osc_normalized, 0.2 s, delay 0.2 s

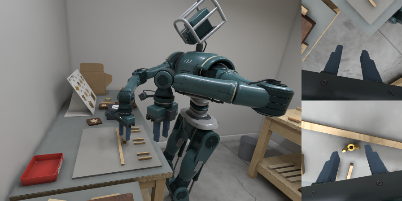R 455 130 53, 0 0 -100, 44 -90 0, 50. L 355 384 196, -3 1 -100, -87 -50 2, 36. Base. Camera 542 860 498, -26 -91 -32, -96 25 7

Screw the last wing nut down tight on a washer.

[0.000, 0.002, -0.036, 0.000, 0.000, 0.000, 0.10, 0.000, 0.000, 0.000, 0.000, 0.000, 0.000, 0.35, 0.000, 0.000, 0.000]
